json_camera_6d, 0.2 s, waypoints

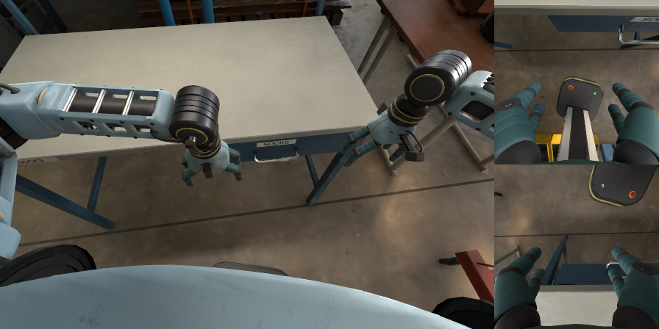R 300 -27 539, -1 50 87, -99 10 -7, 99, tips 18 -58 131, 19 58 131, -19 58 131, -19 -58 131. L -79 19 524, -1 41 91, 99 -10 6, 101, tips 18 59 131, 19 -58 131, -19 -58 131, -19 58 131. Base. Head 7 60. Camera 1346, 0 -50 -87
{"right": {"position": [0.300, -0.027, 0.539], "rotation": [0.123, 0.861, -0.493, -0.992, 0.104, -0.066], "gripper": 0.099, "thumb": [0.018, -0.058, 0.131], "index": [0.019, 0.058, 0.131], "middle": [-0.019, 0.058, 0.131], "ring": [-0.019, -0.058, 0.131]}, "left": {"position": [-0.079, 0.019, 0.524], "rotation": [-0.118, -0.909, 0.401, 0.993, -0.102, 0.061], "gripper": 0.101, "thumb": [0.018, 0.059, 0.131], "index": [0.019, -0.058, 0.131], "middle": [-0.019, -0.058, 0.131], "ring": [-0.019, 0.058, 0.131]}, "base": [0.000, 0.000, 0.000], "head": [0.120, 1.049]}

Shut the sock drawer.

{"done": true}
